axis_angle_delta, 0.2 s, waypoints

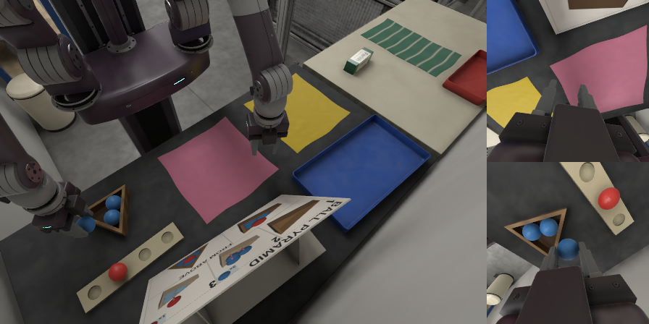R 355 -347 100, 4 -2 -100, 84 -55 4, 41. L 483 123 131, 0 -1 -100, -54 -84 0, 44. Base. Camera 751 -172 698, -40 34 -85, 64 77 0

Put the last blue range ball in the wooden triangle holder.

right position: -3.7 2.0 -0.2; rotation: 0.16 0.43 0.89 4.0; gripper: 3.0
left position: 0.0 0.0 0.0; rotation: -0.54 -0.84 -0.03 0.1
